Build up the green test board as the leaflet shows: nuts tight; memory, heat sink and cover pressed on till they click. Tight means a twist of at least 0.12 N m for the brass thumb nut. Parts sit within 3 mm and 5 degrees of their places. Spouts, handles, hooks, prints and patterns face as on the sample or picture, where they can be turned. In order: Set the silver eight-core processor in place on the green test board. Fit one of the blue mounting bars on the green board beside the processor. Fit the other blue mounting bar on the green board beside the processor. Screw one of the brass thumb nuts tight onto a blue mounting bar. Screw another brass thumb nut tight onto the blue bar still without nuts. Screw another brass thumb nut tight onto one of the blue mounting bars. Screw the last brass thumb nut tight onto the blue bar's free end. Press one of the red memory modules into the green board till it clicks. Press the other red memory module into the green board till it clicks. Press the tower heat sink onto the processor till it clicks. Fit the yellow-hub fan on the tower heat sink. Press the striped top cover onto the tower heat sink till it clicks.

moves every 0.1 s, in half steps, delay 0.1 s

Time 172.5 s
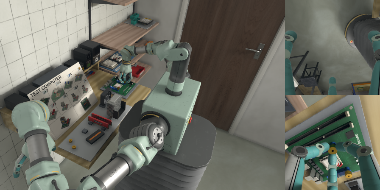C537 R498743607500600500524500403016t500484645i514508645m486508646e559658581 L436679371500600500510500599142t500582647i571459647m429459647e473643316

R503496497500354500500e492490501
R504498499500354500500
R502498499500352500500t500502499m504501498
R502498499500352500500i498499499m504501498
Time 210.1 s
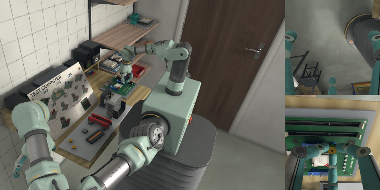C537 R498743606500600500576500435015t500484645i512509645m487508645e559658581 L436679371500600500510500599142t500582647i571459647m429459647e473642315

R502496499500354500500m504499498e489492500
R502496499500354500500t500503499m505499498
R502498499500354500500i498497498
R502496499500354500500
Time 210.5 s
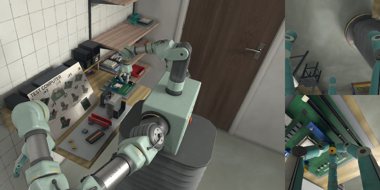C537 R498743606500600500600500501015t500484645i513509645m488509645e559657581 L436679371500600500510500599142t500582647i571459647m429459647e473642315

R502496499500354500500i498498498
R502496499500354500500
R502498499501354502500t500504499m504498498
R502498499501352502500i497498499e491492499 Le497496503
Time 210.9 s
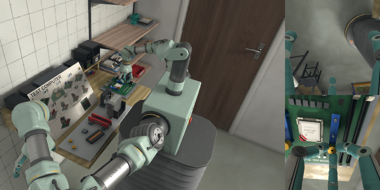C537 R498743606500600500568500574015t500484645i513509645m488509645e558657581 L436679371500600500510500599142t500582647i571459647m429459647e473642315

R504498499500352500500
R502498499500354500500
R502500499500354500500t500503498
R502502499500362500500t500503498i496498498
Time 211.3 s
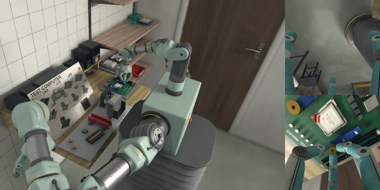C537 R498743606500600500482500598015t500485645i513509645m488509645e558655581 L436679371500600500510500599142t500582647i571459647m429459647e473642315

R504502499500398500500
hold
hold
Ri496497499
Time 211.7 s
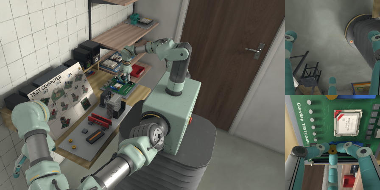C537 R498743606500600500441500581014t500485645i512510645m488509645e558655581 L436679371500600500510500599142t500582647i571459647m429459647e473642315

Rm503497499
hold
R502500499t500500501i499497499m500498500
R502500499500506500500t500502500i496495498m504496498
R504500499500532500500t500506498i493494496m508494496
R504500499500574500500t500506497m508495496
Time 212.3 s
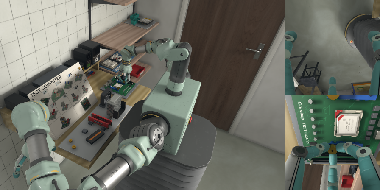C537 R498743607500600500441500581015t500484646i512509645m488508645e558655581 L436679371500600500510500599142t500582647i571459647m429459647e473642315

R504500499500612500500m507495496
R504500499500636500500
R504500499500646500500e494504502
R504500499500648500500i493496496
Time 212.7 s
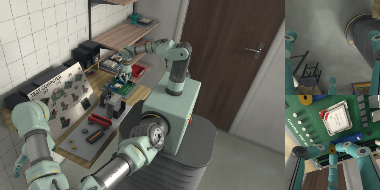C537 R498743607500600500498500600013t500485645i512508645m489508645e558656581 L436679371500600500510500599142t500582647i571459647m429459647e473642315

R502500499500648500500
R502500499500646500500
R502498499500646500500
R502498499500646500500
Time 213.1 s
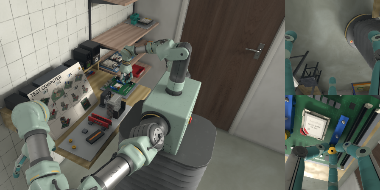C537 R498743606500600500572500570013t500485645i512508645m489508645e558657581 L436679371500600500510500599142t500582647i571459647m429459647e473642315

R502498499500646500500e498502501
R502498499500646500500
R502498499500646500500
R502498499500648500500i493497497m505494497
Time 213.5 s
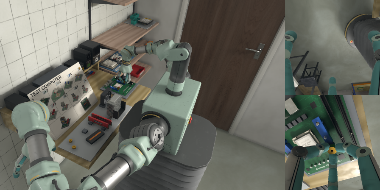C537 R498743606500600500600500495013t500484645i512508645m489508645e559657581 L436679371500600500510500599142t500582647i571459647m429459647e473642315

R502500499500648500500
R502500499500646500500
R502500499500646500500
R503500501502646499500e497504499
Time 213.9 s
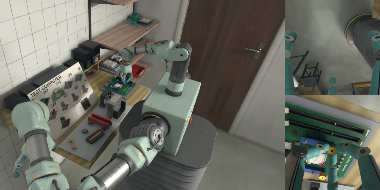C537 R498743606500600500564500423013t500485645i511509645m488508645e559659581 L436679371500600500510500599142t500582647i571459647m429459647e473642316

R503498501500646500500
R503498501500646500500
R503500501500646500500t500506497i495496497m507495496
R503500501500648500500
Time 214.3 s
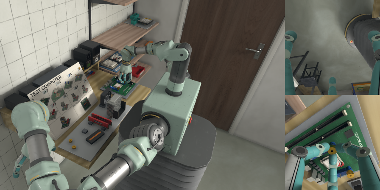C537 R498743606500600500488500401014t500485645i511509645m488508645e560660581 L436679371500600500510500599142t500582647i571459647m429459647e473642315

R503500501500648500500e497504499
R504498500500648500500
R504498499500646500500
R504500499500646500500
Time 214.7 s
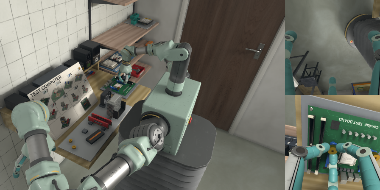C537 R498743606500600500419500442014t500485645i512509645m488509645e560660581 L436679371500600500510500599142t500582647i571459647m429459647e473642315

R504500499500646500500
R504498499500646500500
R504498499500622500500
R504498499500578500500
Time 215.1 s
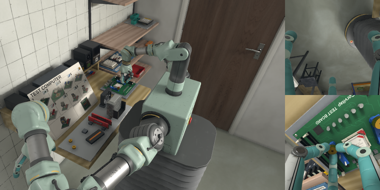C537 R498744606500600500400500510014t500485645i512509645m488509645e560662581 L436679371500600500510500599142t500582647i571459647m429459647e473642315

hold
hold
R504498499500504500500
hold
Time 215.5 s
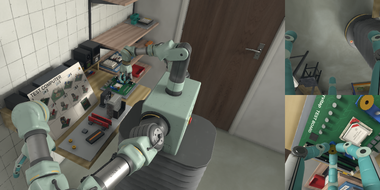C537 R498744607500600500409500543014t500485645i512509645m489509645e561662581 L436679371500600500510500599142t500582647i571459647m429459647e473642315

hold
R504498499500496500500t500504498i494497497m505495497
R504498499500486500500t500501499i498499499m502498499
R504498499500446500500t500501500i500499500m501500500e487490501
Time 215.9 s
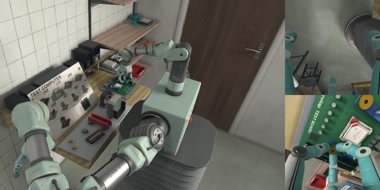C537 R498744607500600500410500543014t500485645i512509645m489509645e561662581 L436679371500600500510500599142t500582647i571459647m429459647e473642315

R504496499500404500500t500501500i500499500m501500500
R502496499500372500500t500501500m501499500
R502496499500360500500
R502496499500356500500
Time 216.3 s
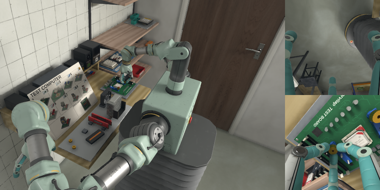C537 R498743607500600500400500493016t500485645i513510645m488510646e560660581 L436679371500600500510500599142t500582647i571459647m429459647e473642315

R502496499500354500500i499498499
R502496499500354500500
R502496499500354500500i498497499m502498498
R502496499500354500500t500501499m503498498
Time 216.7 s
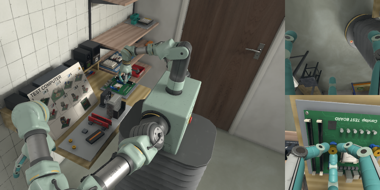C537 R498743607500600500437500422016t500485645i513510645m487510646e560660581 L436679371500600500510500599142t500582647i571459647m429459647e473642315

R502496499500352500500
R502496499500352500500i499497499
R502496499500354500500t500502499m504498498
R502496499500354500500e489488500
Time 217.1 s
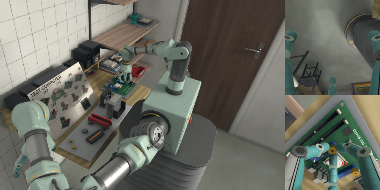C537 R498743606500600500504500400016t500484645i512510645m487509645e560659581 L436679371500600500510500599142t500582647i571459647m429459647e473642315

R502496499500354500500i499497499
R502496499501354502500i499497499m505498498
R504496499501354502500t500503499
R504496499501354502500
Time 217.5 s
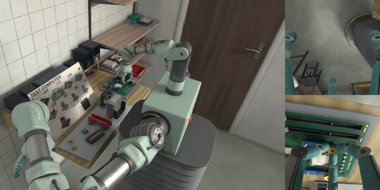C537 R498743606500600500576500435015t500484645i512509645m487509645e559658581 L436679371500600500510500599142t500582647i571459647m429459647e473642315

R502496499500352500500i498497499m505498498
R502496499500352500500
R502496499500354500500t500504498
R502496499500354500500m505498498
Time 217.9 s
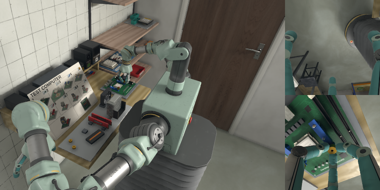C537 R498743606500600500598500522015t500484645i513509645m488509645e559657581 L436679371500600500510500599142t500582647i571459647m429459647e473642315

R502498499500354500500e489492500
R502498499500354500500t500505498
R502496499500354500500i497498498
R502498499500354500500
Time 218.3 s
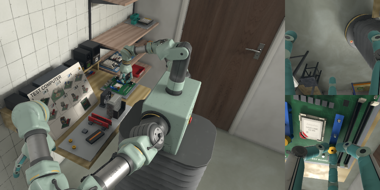C537 R498743606500600500551500586014t500484645i513509645m489509645e558656581 L436679371500600500510500599142t500582647i571459647m429459647e473642315

R502500499500352500500
R502500499500352500500
R502500499500360500500t500505498
R502500499500400500500
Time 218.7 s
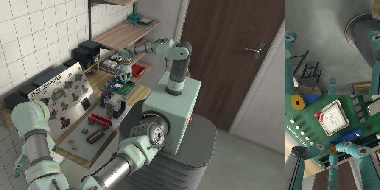C537 R498743607500600500471500596014t500485645i513509645m489509645e558656581 L436679371500600500510500599142t500582647i571459647m429459647e473642315

R502500499500444500500m504497497
Ri496497498
hold
hold
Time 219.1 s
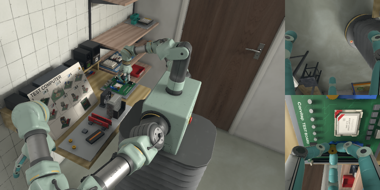C537 R498743607500600500441500581014t500485645i513509645m489509644e558656581 L436679371500600500510500599142t500582647i571459647m429459647e473642315

hold
R504500499500502500500t500501500i499498500m500497500
R504498499500514500500t500503499i496496498m503496499
R504498499500552500500t500506498i493494496m507494497
R504500499500594500500m507494496e494500500 Le497500503
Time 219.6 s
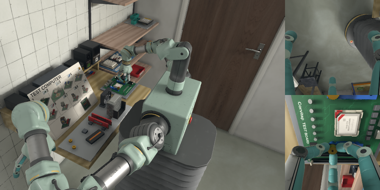C537 R498743607500600500444500583014t500485645i513509645m488509645e558656581 L436679371500600500510500599142t500582647i571459647m429459647e473642315

R504500499498626501500
R502500499500640500500
R502498499500644500500
R502500499500646500500
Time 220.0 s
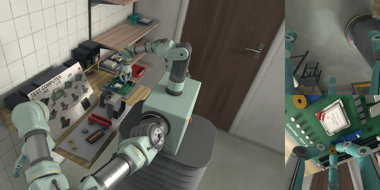C537 R498743607500600500508500600013t500485645i513508645m489509645e558656581 L436679371500600500510500599142t500582647i571459647m429459647e473642315

R502500499500648500500
R502500499500648500500
R502498499500646500500t500506497i493496497e496502501
R502500499500646500500
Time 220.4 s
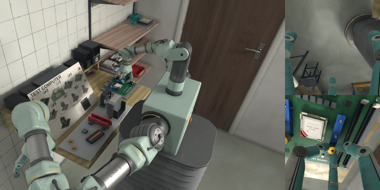C537 R498743606500600500579500562013t500485645i513508645m489509645e558657581 L436679371500600500510500599142t500582647i571459647m429459647e473642315

R502500499502646499500
R502500499502646499500
R502498499500646500500
R503498501500646500500
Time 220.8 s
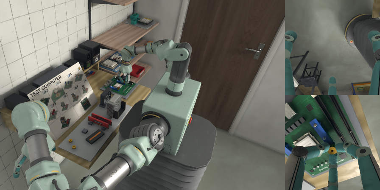C537 R498743606500600500600500495013t500485645i512508645m489509645e559657581 L436679371500600500510500599142t500582647i571459647m429459647e473642315

R503500501500648500500
R503500501500648500500
R503500501500646500500e496502500
R502498499500646500500
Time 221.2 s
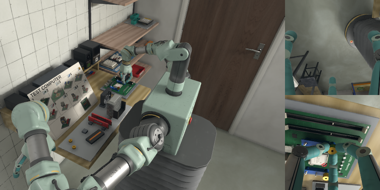C537 R498744606500600500556500417013t500485645i512508645m489509645e559659581 L436679371500600500510500599142t500582647i571459647m429459647e473642315

R503500501500646500500
R503500501500646500500
R504500500500646500500
R504498500500648500500
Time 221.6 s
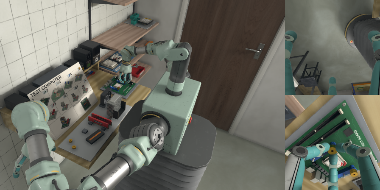C537 R498744606500600500478500402013t500485645i512508645m489509645e560659581 L436679371500600500510500599142t500582647i571459647m429459647e473642315

R504498500499648498500
R504500499500648500500
R504500499500646500500e494502500
R504500499500646500500
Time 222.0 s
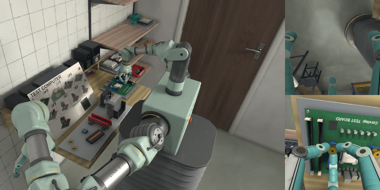C537 R498744606500600500413500450013t500485645i512509645m489509645e560661581 L436679371500600500510500599142t500582647i571459647m429459647e473642315

R504498499500646500500
R504498499500640500500
R504498499500602500500
hold
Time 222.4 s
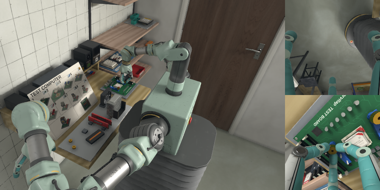C537 R498744606500600500404500527014t500485645i512509645m489509645e560661581 L436679371500600500510500599142t500582647i571459647m429459647e473642315

hold
hold
hold
hold
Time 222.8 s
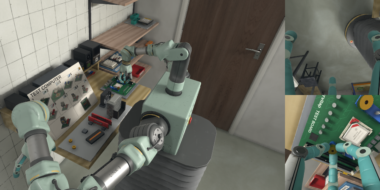C537 R498744606500600500409500542014t500485645i512509645m489509645e560661581 L436679371500600500510500599142t500582647i571459647m429459647e473642315

R504500499500496500500t500503499i497498499m503497498
R504498499500486500500t500501500i499500500m501500500
R504498499500448500500t500499500i500500499m499500500
R502496499500406500500i500499500m500499500
R502496499500374500500
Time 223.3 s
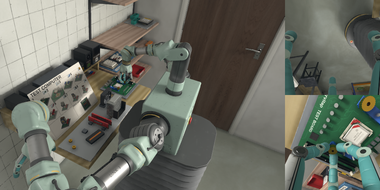C537 R498743606500600500404500529016t500485645i513511645m487510645e560661581 L436679371500600500510500599142t500582647i571459647m429459647e473642315

R502496499500360500500t500501500
R502496499500356500500t500501500
R504496499500354500500i499497499
R502496499500354500500m502499499e487488501
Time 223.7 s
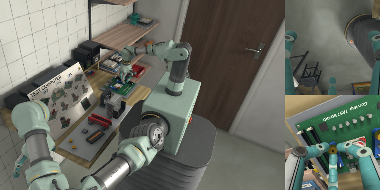C537 R498743607500600500407500463016t500484645i513511646m487509645e560661581 L436679371500600500510500599142t500582647i571459647m429459647e473642315

R504496499500352500500
R502496499500352500500i499497499m503499499
R502496499500354500500i499496499
R502496499500354500500t500501499m503499498
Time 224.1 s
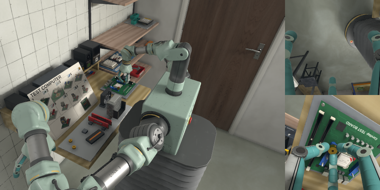C537 R498743606500600500474500404016t500484645i513510645m487509646e560659581 L436679371500600500510500599142t500582647i571459647m429459647e473642315

R502496499500354500500m504499498
R502498499500354500500
R502496499500354500500t500502499
R502496499500354500500m504499498
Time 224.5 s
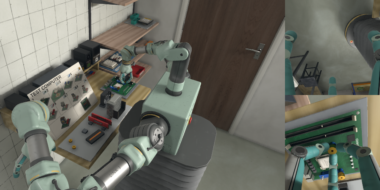C537 R498743606500600500543500410016t500484645i513509645m487509645e559658581 L436679371500600500510500599142t500582647i571459647m429459647e473642315

R502496499500352500500
R502498499501352502500i499497498m505499498e492492501
R504496499501352502500i498497498
R502496499500354500500t500503499
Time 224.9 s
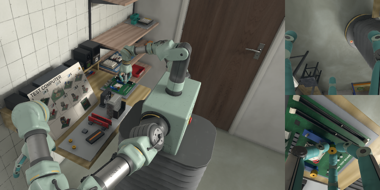C537 R498743606500600500598500481015t500484645i513508645m488509645e559657581 L436679371500600500510500599142t500582647i571459647m429459647e473642315

R502496499500354500500
R502496499500354500500i498498499
R502496499500354500500
R502496499500354500500
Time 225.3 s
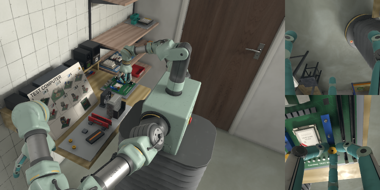C537 R498743606500600500581500559015t500484645i513508645m488509645e559656581 L436679371500600500510500599142t500582647i571459647m429459647e473642315

R502496499500354500500t500504499i497498499
R502498499500354500500
R502500499500354500500e489492500 Le497496503
R502500499500354500500t500504498
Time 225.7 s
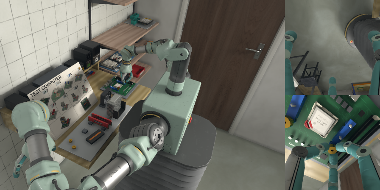C537 R498743606500600500512500599015t500485646i513509645m489509645e558656581 L436679371500600500510500599142t500582647i571459647m429459647e473642315

R502502499500360500500i496498499
R502502499500398500500
Ri496498498
Rm503498499
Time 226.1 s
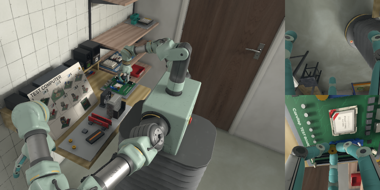C537 R498743606500600500445500584014t500485645i513509645m489510645e558655581 L436679371500600500510500599142t500582647i571459647m429459647e473642315

hold
R504500499500498500500
hold
hold
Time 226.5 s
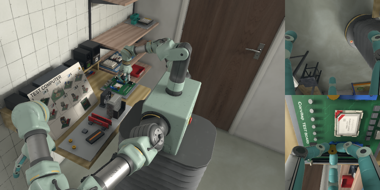C537 R498743606500600500441500580015t500485645i513509645m488510645e558655581 L436679371500600500510500599142t500582647i571459647m429459647e473642315

hold
R504500499499504498500t500501500i499497500m500497500
R504498499499516498500t500503499i496495498m504495498
R504500499499554498500t500506498i492494496m507493496
R504500499500596500500t500506497
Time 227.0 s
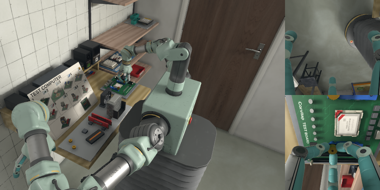C537 R498743607500600500444500583014t500485645i513509645m488509645e557655581 L436679371500600500510500599142t500582647i571459647m429459647e473642315

R504500499500626500500m507494496
R504500499500640500500
R504500499500646500500
R504500499500646500500e496504501
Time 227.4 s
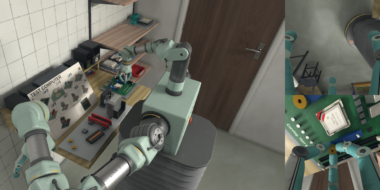C537 R498743607500600500508500600013t500485645i513508645m489509645e558656581 L436679371500600500510500599142t500582647i571459647m429459647e473642315

R502500499500646500500
R502498499500646500500
R502498499500646500500
R502498499500648500500
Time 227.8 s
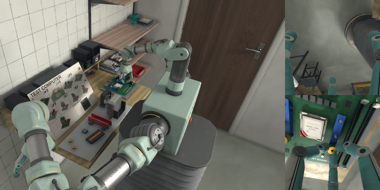C537 R498743606500600500578500562013t500485645i513508645m489508645e558657581 L436679371500600500510500599142t500582647i571459647m429459647e473642315

R502500499502648499500
R502500499502648499500e494502500
R502500499502646499500t500507497i492497496m506495497
R502498499500646500500
